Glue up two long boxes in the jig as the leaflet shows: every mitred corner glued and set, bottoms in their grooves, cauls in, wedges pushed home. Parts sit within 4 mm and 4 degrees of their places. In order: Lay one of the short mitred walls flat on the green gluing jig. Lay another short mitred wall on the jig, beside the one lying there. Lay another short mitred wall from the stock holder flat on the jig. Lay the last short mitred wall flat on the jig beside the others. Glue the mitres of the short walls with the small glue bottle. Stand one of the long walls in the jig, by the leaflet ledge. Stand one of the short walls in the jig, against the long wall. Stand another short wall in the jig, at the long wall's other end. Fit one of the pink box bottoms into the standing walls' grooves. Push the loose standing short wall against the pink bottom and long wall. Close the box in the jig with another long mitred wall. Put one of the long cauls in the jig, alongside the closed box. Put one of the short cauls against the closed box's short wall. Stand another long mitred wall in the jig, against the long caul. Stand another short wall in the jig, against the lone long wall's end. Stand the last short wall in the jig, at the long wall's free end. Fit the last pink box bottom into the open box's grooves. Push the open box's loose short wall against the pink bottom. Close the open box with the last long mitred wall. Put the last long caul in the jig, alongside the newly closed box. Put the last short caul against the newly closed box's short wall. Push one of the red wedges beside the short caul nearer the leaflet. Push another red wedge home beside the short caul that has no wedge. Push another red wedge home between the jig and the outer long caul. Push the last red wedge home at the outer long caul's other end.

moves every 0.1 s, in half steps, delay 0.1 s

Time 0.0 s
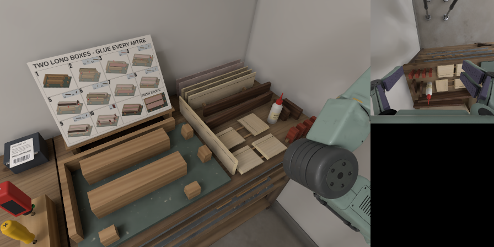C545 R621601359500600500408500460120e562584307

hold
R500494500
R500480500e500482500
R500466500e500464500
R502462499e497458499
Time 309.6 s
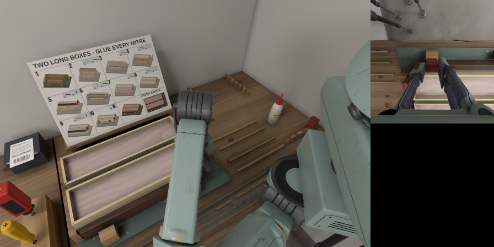C545 R503630333500600500413500451029e498611253

R501532502e523488478
R498528507e521482483
R493512516502500499500e512476497
R488504520e506476504
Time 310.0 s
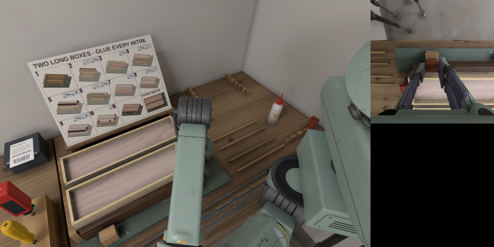C545 R503635335500600500413500451029e502607251

R488506518e506476504
R494524511
R498542505
R500540500
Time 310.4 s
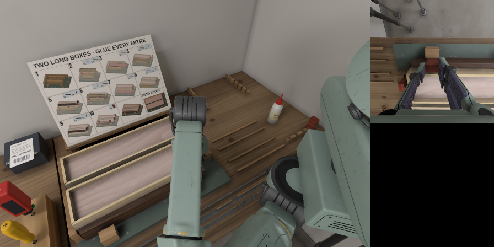C545 R501640337500600500413500451029e502606251

R500524500
R500516500
R500516500
hold
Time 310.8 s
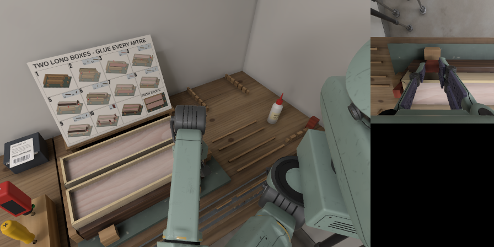C545 R501643337500600501413500450029e502609251

hold
R500510500
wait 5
R500512500
R500516500
R500520500
R500522500
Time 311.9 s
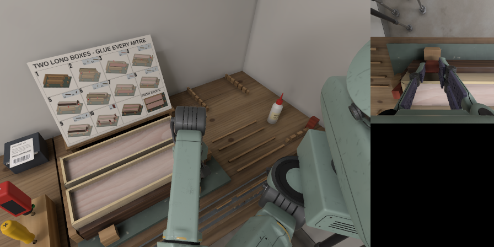C545 R501644337500600501413500450029e501609251

hold
R500520500
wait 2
R500510500
R500502500499500498510
R500500500499500498509
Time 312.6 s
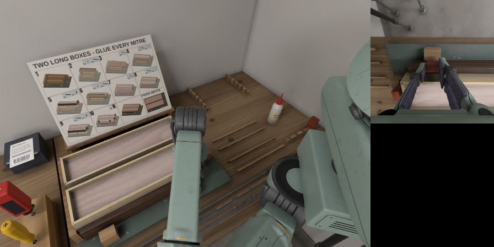C545 R501644338500600501413500450029e501609251

hold
hold
hold
hold
R503464501e506474504
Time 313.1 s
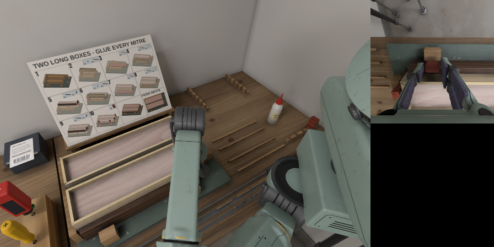C545 R501644338501600500413501450038e501609251

R510430503500502500508e507454512
R533420517500512500500e498446527
R561436534500522500500
R586464548500528500500
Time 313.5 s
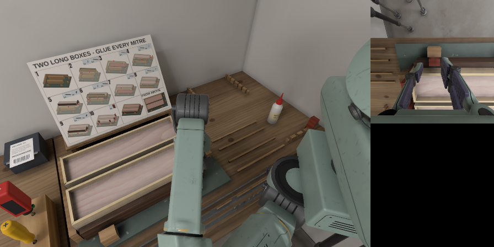C545 R505631340501600501411501455046e501599256

R599494553500532500500
R604510556499536498500e470458572
R604514556499536498500e471456585
R604514556499534498500e457472608
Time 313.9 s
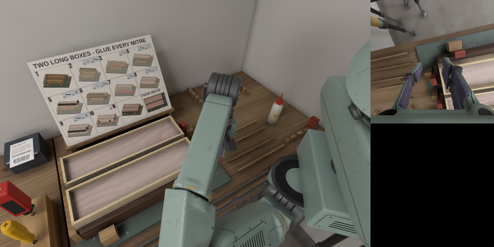C545 R525629350500600500403500476046e495590271

R605514557502534499500e445490634
R604514556502536499500e443504660
R604512556501536497500e460502671
R605514557501536497500e478506683
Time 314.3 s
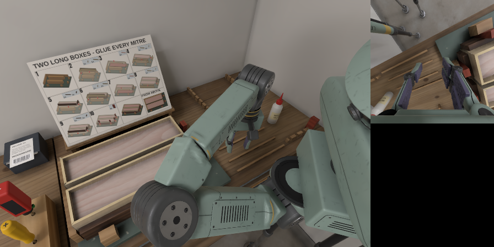C545 R548632363499600500400499504046e485588301

R606514557501534497500e498510690
R606514557501534497500e517516689
R604512556501534497500e540514676
R604514556502536499500e555522670
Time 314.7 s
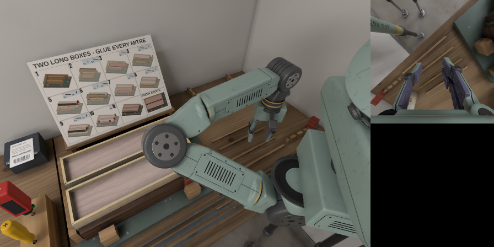C545 R567635373500600500403500525046e489590339

R606514557502536499500e568514649
R604514556502536499500e577518635
R604512556502534499500e586524625
R606514557501536497500
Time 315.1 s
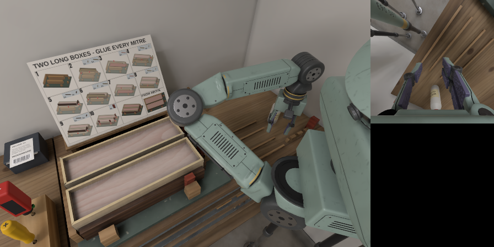C545 R591637386499600500414500550046e504593368

R606514557501536497500
R604514556502534499500
R605514557502534499500
R606514557502536499500
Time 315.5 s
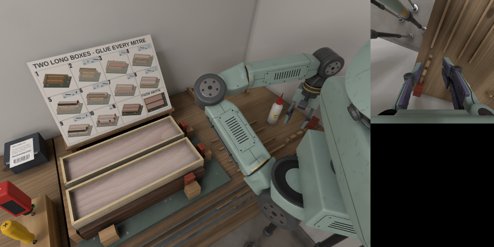C545 R609640396499600499426500568046e525595385

R603514554501534497500
R603514554501534497500
R593512551502532499500
R563508535504522499500
